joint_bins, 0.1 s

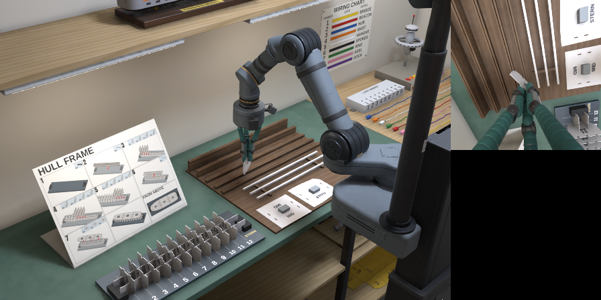R joints -44 41 31 107 -13 49 -129, 537 130 111, 1 0 -100, -86 -50 -1, 6. Torso joints 808. Base. Camera -621 1228 1125, 64 -56 -53, -65 -76 1

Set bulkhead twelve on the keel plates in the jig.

125 126 124 135 130 124 119 0 128 128 128 128
